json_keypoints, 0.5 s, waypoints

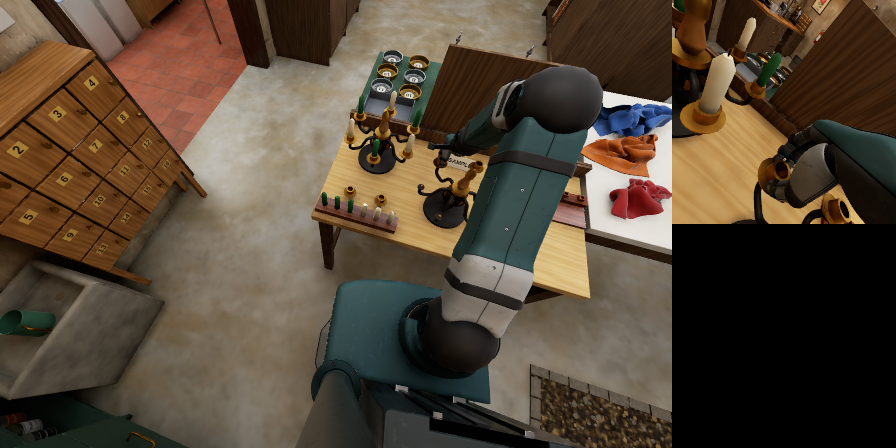R 658 -81 154, -2 2 -100, 98 -17 -3, 20, tips 15 29 124, 25 64 125, 7 64 124. Base. Camera -1 184 885, 43 8 -90, 17 -98 0
{"arm": {"points": [661.0, -82.6, 273.6, 638.1, -77.1, 154.2, 677.9, -84.2, 153.1], "thumb": [15.1, 28.5, 124.0], "index": [24.7, 64.1, 125.5], "middle": [6.5, 63.8, 124.5]}, "base": [0.0, 0.0, 0.000]}

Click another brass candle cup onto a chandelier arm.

{"arm": {"points": [659.9, -82.0, 281.2, 644.5, -78.4, 161.6, 669.6, -82.8, 160.9], "thumb": [16.3, 42.6, 120.1], "index": [22.8, 57.1, 123.6], "middle": [5.6, 58.8, 122.6]}, "base": [0.1, 0.0, 0.000]}
